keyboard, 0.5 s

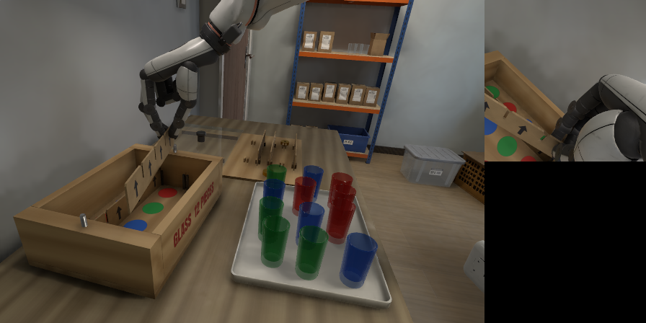R -145 203 579, -7 100 0, -100 -7 3, 0, tips 21 57 176, 33 76 178, 8 76 177, -14 60 80, -31 60 72. Base. Camera 376, 2 42 91, 100 -6 0

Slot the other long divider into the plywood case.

> a1 f5 s2
